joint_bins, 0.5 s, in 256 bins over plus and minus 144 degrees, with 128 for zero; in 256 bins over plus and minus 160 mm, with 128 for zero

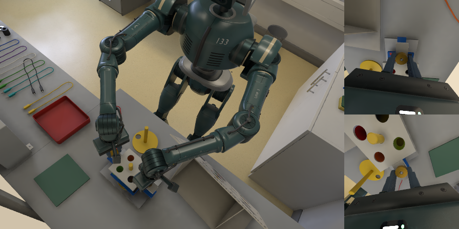R joints 85 7 -88 49 -95 88 -25, 594 -64 132, -1 0 -100, 92 -40 0, 30. L joints 86 12 -90 49 88 -85 -68, 611 110 130, 1 -2 -100, 97 -26 2, 31. Torso joints 406. Base. Camera 816 209 941, -52 -20 -83, -54 83 14

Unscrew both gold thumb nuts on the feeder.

129 128 127 129 129 128 72 52 129 128 126 128 130 128 185 49 125 128 128 128
